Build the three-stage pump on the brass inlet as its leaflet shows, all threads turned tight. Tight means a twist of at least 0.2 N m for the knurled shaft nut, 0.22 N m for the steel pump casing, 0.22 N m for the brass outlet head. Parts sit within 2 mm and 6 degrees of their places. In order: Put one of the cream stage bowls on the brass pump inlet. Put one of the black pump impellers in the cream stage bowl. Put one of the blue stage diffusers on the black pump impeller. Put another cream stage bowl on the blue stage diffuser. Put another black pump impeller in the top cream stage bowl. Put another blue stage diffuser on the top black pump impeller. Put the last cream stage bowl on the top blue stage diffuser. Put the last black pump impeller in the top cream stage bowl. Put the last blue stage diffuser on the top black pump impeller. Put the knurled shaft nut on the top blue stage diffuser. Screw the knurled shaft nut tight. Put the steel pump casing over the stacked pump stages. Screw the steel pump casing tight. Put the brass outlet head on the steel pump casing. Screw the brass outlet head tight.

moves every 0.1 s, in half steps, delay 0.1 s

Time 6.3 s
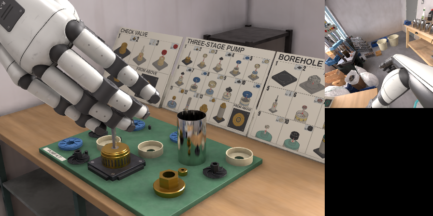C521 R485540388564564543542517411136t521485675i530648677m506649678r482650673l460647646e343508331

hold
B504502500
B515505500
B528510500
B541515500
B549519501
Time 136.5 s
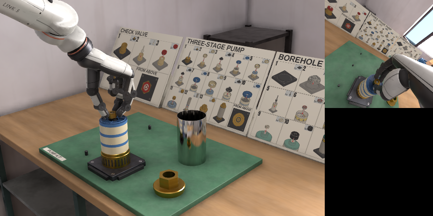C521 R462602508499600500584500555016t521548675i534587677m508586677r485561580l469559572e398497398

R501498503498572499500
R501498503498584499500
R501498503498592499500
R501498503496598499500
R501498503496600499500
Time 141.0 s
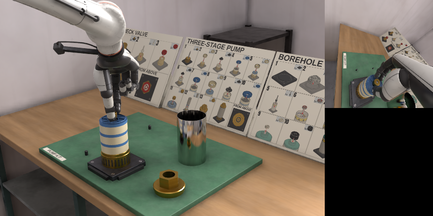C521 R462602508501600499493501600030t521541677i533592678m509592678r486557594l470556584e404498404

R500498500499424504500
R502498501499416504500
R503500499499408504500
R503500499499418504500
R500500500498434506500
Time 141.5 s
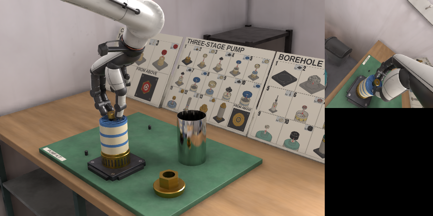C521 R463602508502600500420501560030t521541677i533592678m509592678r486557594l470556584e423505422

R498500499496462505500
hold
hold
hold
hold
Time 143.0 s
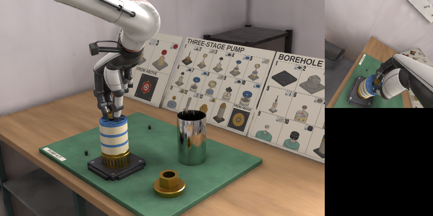C521 R463602508499600498451502587016t520548676i534587678m508585678r486557590l470556581e418502416

R496496499503574497500r500501496
R496496499503560497500r500501496l500501497
R496496499501552496500r500501496l500501497
R496496499500550496500
R496496499501548498500r500501497l500501497
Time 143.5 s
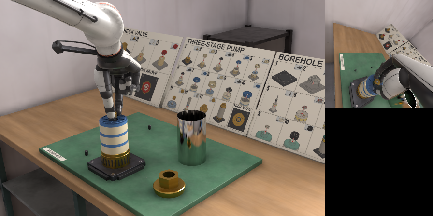C521 R462602508499600499511502599016t520548676i534586678m508585678r486558583l469558575e404498404

R496496499501540498500
R498496499501536498500i498492498r499502498l500501498
R497496501501536498500
R497496501499534497500
R497496501499534497500t504516495r500502499
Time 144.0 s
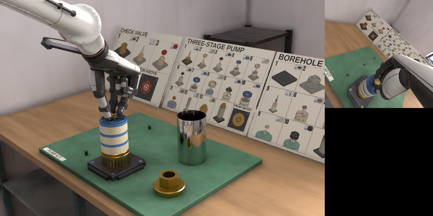C521 R462602508499600500547501588016t520548676i534586678m508585678r486559580l469559572e399497398

R497496501499536497500
R498496499499536497500
R497496501501538498500
R497496501501536498500
R497496501499536497500
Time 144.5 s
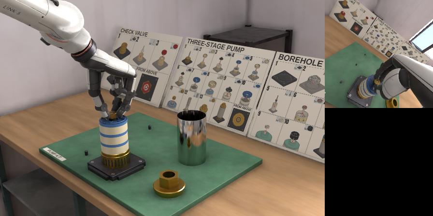C521 R462602508499600500575501567016t520548676i534586678m508585678r486561580l469559572e398497397

R499496502498548499500
R499496502498564499500
R499496502498574499500
R499496504498584499500
R500496504496592499500
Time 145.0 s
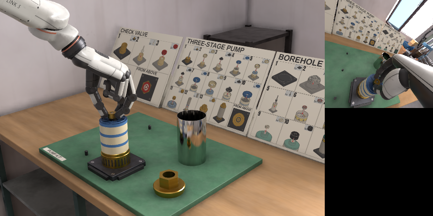C521 R462602509499600501599501515016t520548676i534586678m508585678r486561580l469559572e400498405

R501496503496598499500
R501496503498598499500
R503496503497600501500
R504496501497600501500
R504496501497598501500
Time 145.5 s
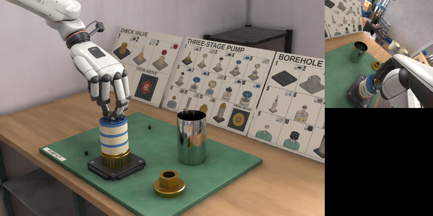C521 R462602509501600501571500430016t520548676i534586678m508585678r486561580l469559572e407505431

R504498500497596501500
R504498500499580502500t505515496i498491497
R503496499499560502500
R503496499499532502500
hold
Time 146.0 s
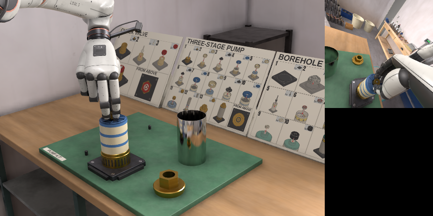C521 R462602509501600499507499400016t521548676i533586678m508585678r486561580l469559572e417517448

hold
Rt503511497i499493498m500495498
R501496496500494500500t501503499i500498499m500499499
R501496496500482500500t500499500i500501500m500501500
R501496498502464501500t500499500i500502500m500502500
R501496498503438499500t500498500i500502500m500502500
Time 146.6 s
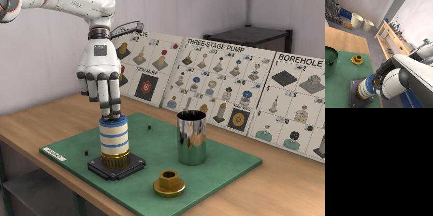C521 R462602509500600499511499401018t521547676i534588678m508585678r486561580l469559572e417517448

R500496496501414498500t500498500i500502500m500502500
R497496497500402500500t500495500i500504500m500505500r500499502l500499502
R497496497500402500500i500502500r500496505l501498505
R498496495503402499500i500501500m501503500r500497509l502496506
R498496495503400499500t501499500r500500506l501498507
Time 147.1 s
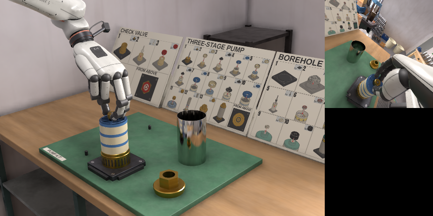C521 R462602510499600499578500438028t521542677i534592678m508592678r486559582l469558574e407506432

R498496495503402499500r500500504
R498496495503404499500r500500503l500501504
R498496493503412499500r500500503l500500503
R500496494504420500500r500500503
R500496496504432501500r500500503l501499502
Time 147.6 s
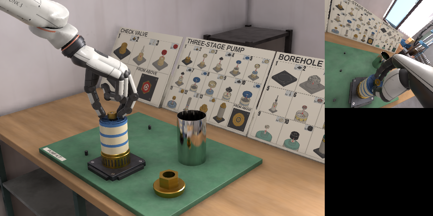C521 R462602509500600498597501525029t521541676i534592678m509592678r486558591l469556583e401498406

R501496496504448501500r500499502
R503498497503456499500
R503498497503462499500
R501498496502462501500
R501498496501464503500
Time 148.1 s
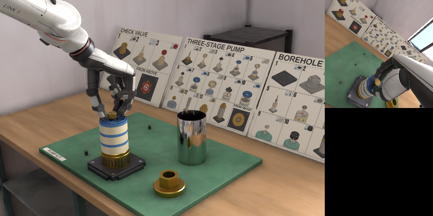C521 R462602509501600499572501570029t521541677i534592678m509592678r486557594l470555585e398497398

R501498496501466503500
R503498497502464501500
R503498497502466501500
R501498498501466503500
R501498498501466503500
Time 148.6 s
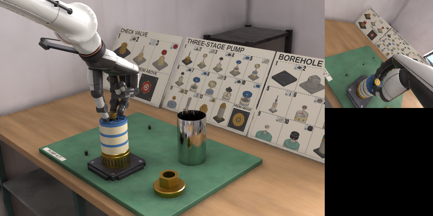C521 R462602508501600499544501590029t521541677i534592678m509592678r486557594l470555585e398497398

R501500498501462503500
R501498498501456503500
R501498498501454503500
R502498501501452503500
R501500498500446504500
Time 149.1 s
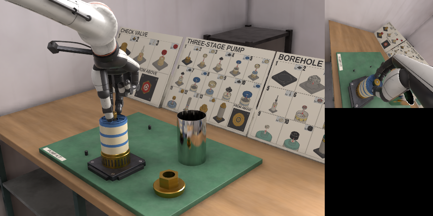C521 R462602508501600499507501600029t521541677i534592678m509592678r486557594l470555585e403498403

R501500498500434504500
R503500499501426503500
R502500501499416504500
R500500500497408503500
R502500501497416503500
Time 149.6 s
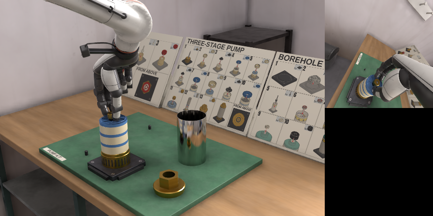C521 R462602508502600500445501583029t521541677i534592678m509592678r486557594l470555585e416502415

R501500498498434506500
R499500497496462505500
R499500497497486503500
R499498497
hold
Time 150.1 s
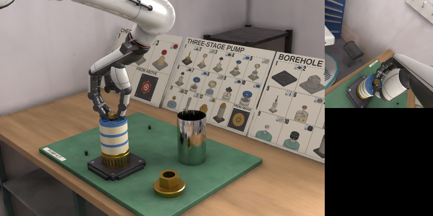C521 R463602509501600500411501546029t521541677i534592678m509592678r486557594l470555585e426508426

Rt500502500i500497500m500497500
Rt500505500i500495500m500495500
R499498497500502500500i500495500m500495500
R499498497500504500500t500504500i500494500m500494500
R499498497500506500500t500504500i500495500m500495500
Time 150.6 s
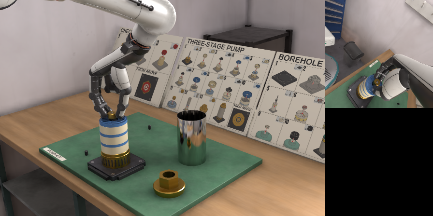C521 R463602509500600499411500546021t522545677i534588678m509588678r486557594l470555585e427508426

R501498498500520500500t500503499i499498499m500499499
R500498496500538500500t501509497i499497498m500497497r500500497l500501497
R500498496501564498500t501515495i498494497m499494496r500500496l501500496
R497496497501586498500t502515496i499492498m499493497r500500496l501501496
R497496497503590497500r500500496l501501496
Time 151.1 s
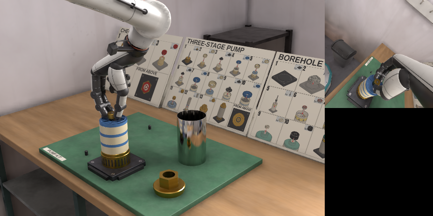C521 R463602508499600498429501571017t521547676i534586678m509586677r486557591l470556582e422504420

R497496497503584497500r500500496l501501496
R497496497503574497500t502514496r500501496
R496496499501564496500r500501496l500501497
R496496499501554496500
R498498499501550496500r499501496l500501497
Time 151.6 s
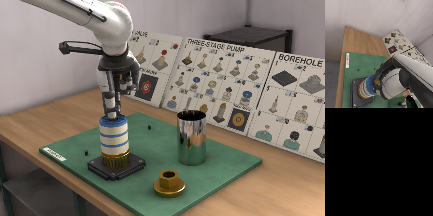C521 R462602508499600498496502600016t521548676i534585678m508585677r486558585l470557577e406498405

R498498499501546496500
R498496499501540498500t503514496i498493497r499501497l500501498
R498496499501534498500
R498498499499534497500r500502499l500501499
R498496499499534497500
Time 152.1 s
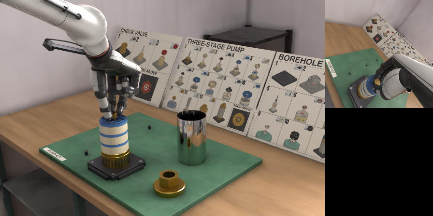C521 R462602508499600499537501593016t521548676i534585678m508585677r486559580l469559573e399497399

R498496499499534497500
R498496499499534497500i498492498r499502499
R498496499501536498500
R498496499501536498500
R498496499499538497500
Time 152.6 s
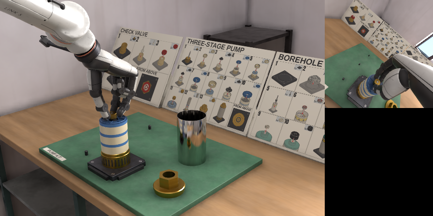C521 R462602509499600500566501575016t521548676i534585678m508585677r485561580l469559573e398497397

R500498500498538499500
R500498500498546499500
R500496500498560499500
R499496502499570497500
R499498502496584499500
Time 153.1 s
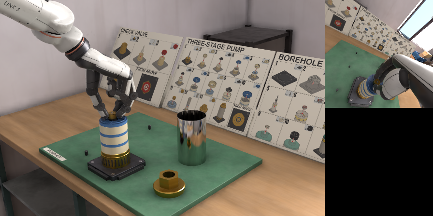C521 R462602509499600501591501540016t521548676i534586678m508585677r485561579l469559573e399498401

R499498502496594499500
R501498503496598499500
R502496501497598501500
R502498501497598501500
R502498501496600500500
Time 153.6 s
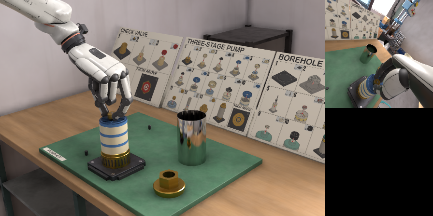C521 R462602509500600501590500456016t521548676i534585678m508585677r485561579l469559573e405502424

R502498501497598501500
R503498499499598502500
R503498499499584502500
R503498499499564504500
R501498498499536502500
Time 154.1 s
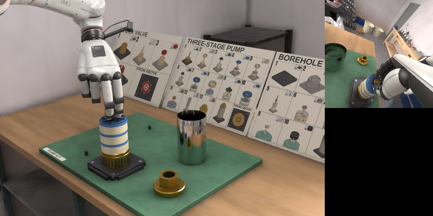C521 R462602509502600500521499402016t520548676i534585678m508585677r485561579l469559573e415515446

R501498498499514502500
hold
hold
hold
hold
R499496497500498500500t502508498i499495498m500497499
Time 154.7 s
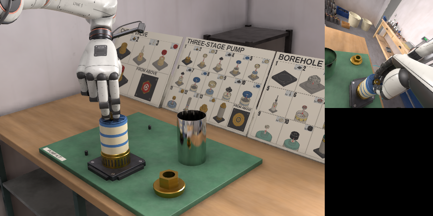C521 R463602509501600499505499400016t521548676i534585678m508585677r485561579l469559573e418518449

R499496497500494500500t500501500i500499500m500499500
R499498497502482501500t500499500i500501500m500501500
R499498497502466501500t500498500i500501500m500502500
R500498496500438500500t500498500i500502500m500502500
R500498496500414500500t500497500i500502500m500502500
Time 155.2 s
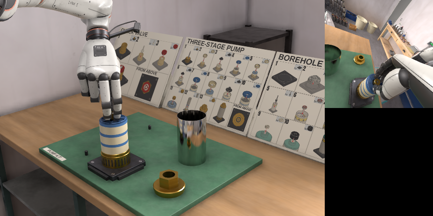C521 R462602510500600499520499402020t521546676i534588678m508587678r485561579l469559573e416516446

R497496497500404500500t500495500i500505500m500504500r500499502l500499502
R497496497501400498500r500500505l501497507
R498496495503402499500m501502500r500498506l501498505
R498496495503400499500r501495506l501498507
R498496495503402499500r501497506l501499506
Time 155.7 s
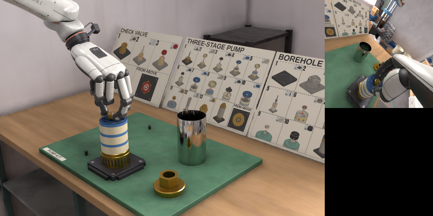C521 R462602510500600499589500454030t521541676i534592678m508592678r485560585l469557578e405503427

R498496493502404501500r500498505l501499505
R500496494504412501500
R500498494504420500500i500499500r500500503
R500498494504432500500
R501498496504448500500r500501502
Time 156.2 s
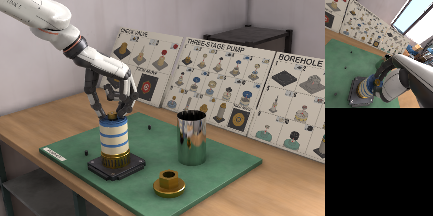C521 R461602509500600498592501540030t521541676i534592678m509592678r486556592l470555584e400498403

R503498497504458501500
R501498496502462501500
R501498496502462501500
R501498496502464501500
R503498497502466501500
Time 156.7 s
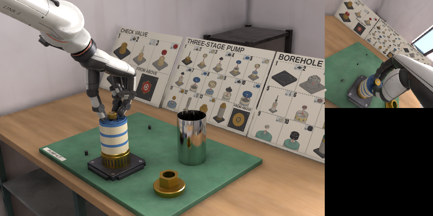C521 R461602509500600499566501575030t521541676i534592678m509592678r486557594l470555584e398497398

R503498497501466503500
R503498497501464503500
R503498497501466503500
R501498498501466503500
R501498498501462503500
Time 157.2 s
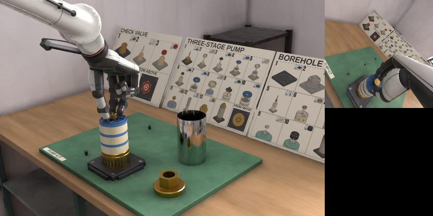C521 R462602508501600498538501593030t521541676i534592678m509592678r486557594l470555584e399497399

R501498498501456503500
R501500498501454503500
R503498499501454503500
R503500499501448503500
R501500498501434503500
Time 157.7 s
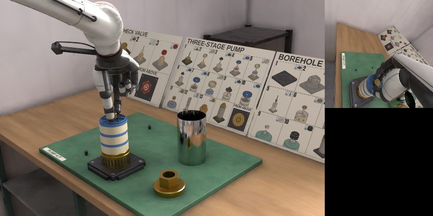C521 R462602508501600499497502600030t521541676i534592678m509592678r486557594l470555584e404498404

R503500499500426504500
R503500499499414504500
R503500499499408504500
R500500500497418503500
R500500500497434503500
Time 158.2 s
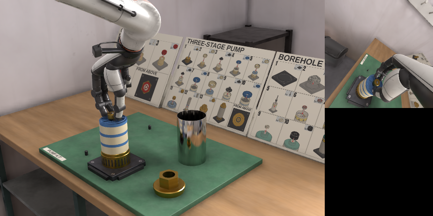C521 R463602509502600501425501566030t521541676i534592678m509592678r486557594l470555584e423505422

R501500498496462505500
hold
hold
hold
Rt500502500i500497500m500498500
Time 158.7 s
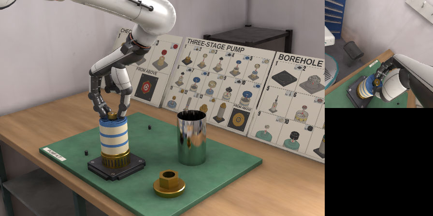C521 R463602509500600499411500546030t521541676i534592678m509592678r486557594l470555584e427508426

Rt500507500i500494500m500495500
R499498497500502500500t500509500i500494500m500495500
R499498497500506500500t500504500i500494500m500495500
R499498497501522498500t501499500i500498499m500499500
R499498497501542498500t501505498i499496498m500497498r500500498l500500499
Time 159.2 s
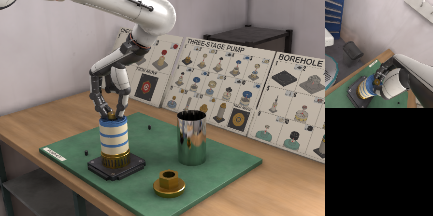C521 R463602509500600499412500548019t521546677i534586679m509587678r486557594l470555584e426508426

R500498496501566498500t502513496i498494497m499495497r500500496l501500496
R500498496501588498500t502516495i498493498m499494497r500500496l501501496
R497496497503588499500r500500496l501501496
R497496497503584497500i499492498m500494498r500500496l501501496
R497496497503574497500t502514496r500501496
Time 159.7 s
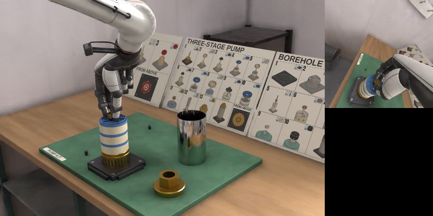C521 R462603508499600497459502591017t521547676i534585678m508586677r486557589l470556580e414501413

R498496499503560497500r500501496l500501497
R498496499501552496500r499501496l500501497
R497496497500550496500
R499496497500546496500r499501497l500501497
R498496499501540496500
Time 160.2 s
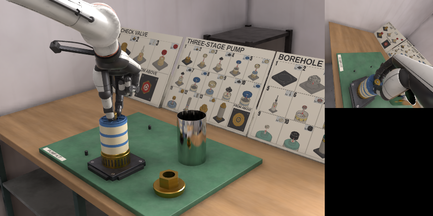C521 R462602508499600498516502599016t520548676i534585678m509586677r486558583l470558575e402498402

R498496499501536498500r500502498l500501498
R498496499501534498500
R498496499499534497500
R499496497499534497500r499502499
R498498499499536497500
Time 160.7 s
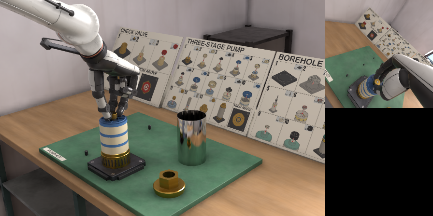C521 R462602509499600499550501587016t520548676i534585678m509586678r486560580l469559572e398497398

R498498499499536497500
R498496499498536499500
R498496499500536500500
R500498500499536497500
R498498499498546499500
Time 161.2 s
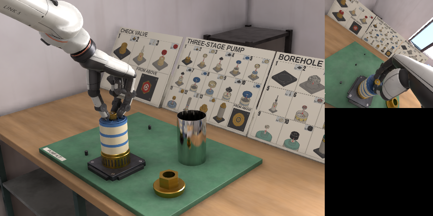C521 R462602509499600500578500562016t520548676i534585678m509586678r485561580l469559572e398497398

R500496500498562499500
R500496500498572499500
R500498500496582499500
R500498500496592499500
R499498502496598499500
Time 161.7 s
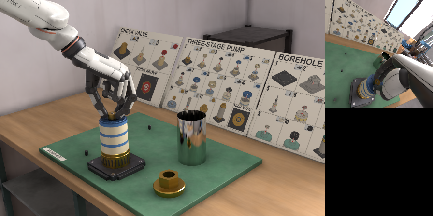C521 R462602509499600501599501511016t520548676i534585678m509586678r485561580l469559572e401498409

R500498500498600499500
R502498501497600501500
R502498501497600501500
R503498499497598501500t504514496
R503498499497596503500
